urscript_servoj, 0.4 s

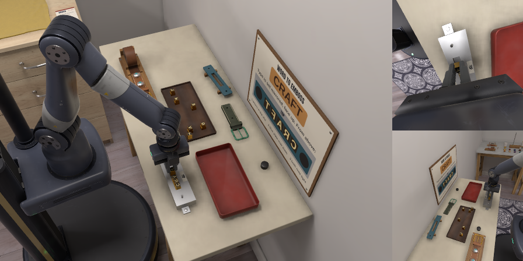R joints 36 24 109 0 47 59, 342 -203 58, 0 0 -100, 100 -9 0, 13. Torso joints 414. Base. Camera 116 -862 1117, 27 56 -78, 90 -44 0
servoj([0.6266, 0.4226, 1.9037, 0.0057, 0.8121, 1.0276])
rq_move(226)
set_torso([0.414])
set_base([0.000, 0.000, 0.0000])

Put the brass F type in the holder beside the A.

servoj([0.6280, 0.4329, 1.9001, -0.0063, 0.8041, 1.0344])
rq_move(239)
set_base([0.000, 0.000, 0.0001])
